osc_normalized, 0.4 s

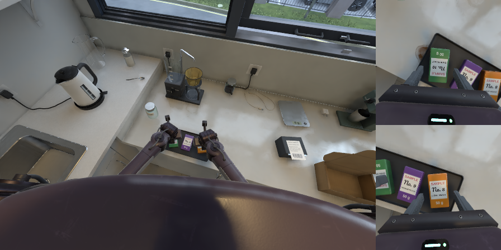R 440 -53 61, 25 4 -97, 19 -98 1, 76. L 460 128 61, 25 5 -97, 20 -98 0, 76. Base. Camera 120 6 839, 49 4 -87, 8 -100 0

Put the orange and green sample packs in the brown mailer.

[0.027, 0.002, -0.180, 0.000, 0.000, 0.000, -0.38, 0.028, -0.003, -0.182, 0.000, 0.000, 0.000, -0.38, 0.000, 0.000, 0.000]
